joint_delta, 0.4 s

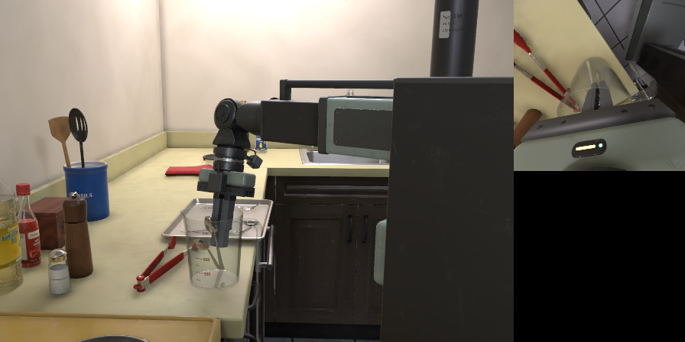R joints -98 114 14 -93 79, -93 608 85, -23 -8 -97, 33 -94 0, 5. Torso joints 744. Camera -654 -128 410, 66 73 -19, 74 -67 0

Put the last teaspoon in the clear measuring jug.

R500500500500500511
